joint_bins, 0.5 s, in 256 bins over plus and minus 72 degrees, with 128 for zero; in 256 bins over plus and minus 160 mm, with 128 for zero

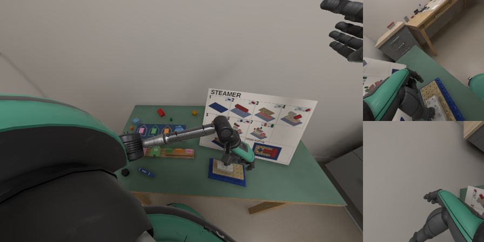R joints 71 44 -51 124 -162 61 -16, 554 -37 533, 58 80 14, 80 -53 -28, 96, tips 15 -12 123, 21 106 124, 4 106 125, -13 107 122, -28 104 102. L joints 31 27 -48 108 52 -71 -16, 387 -14 71, -7 1 -100, -34 94 3, 47, tips 16 -6 125, 15 -91 125, 6 -43 74, -10 -40 66, -21 -39 59. Torso joints 302. Base. Head 34 44. Camera 98 46 577, 55 40 -73, 56 -83 -4

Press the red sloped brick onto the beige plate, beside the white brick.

128 128 128 128 128 128 128 255 128 128 128 128 128 128 128 128 128 128 128 128 128 128 128 129 128 128 129 129 127 129 137 127 134 128 128 127 128 128 128 128 128 128 128 128 128 128 128 128 128 128 128 128
